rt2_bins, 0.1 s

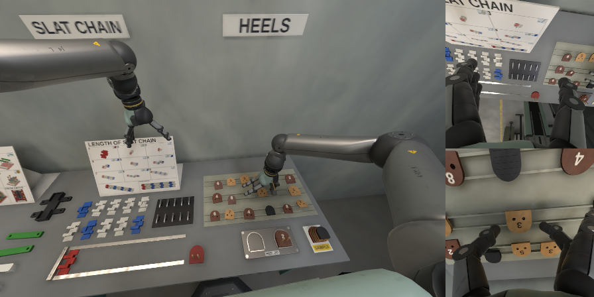R 508 -278 859, 1 1 -100, 4 100 1, 64, tips 0 -42 145, 23 101 131, 0 40 146, -23 101 131. L 640 221 1147, 0 0 -100, 0 -100 0, 126, tips 0 76 145, 23 -74 147, 0 -74 147, -23 -74 147. Base. Camera 137 -12 1542, 71 -10 -69, -14 -99 0

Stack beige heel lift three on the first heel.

0 129 127 125 128 128 128 140 128 130 128 128 128 128 128 125 128 128 128 128 128 128 128 128 128 128 0 128 128 128 128 128 128 128 128 128 128 128 128 128 128 128
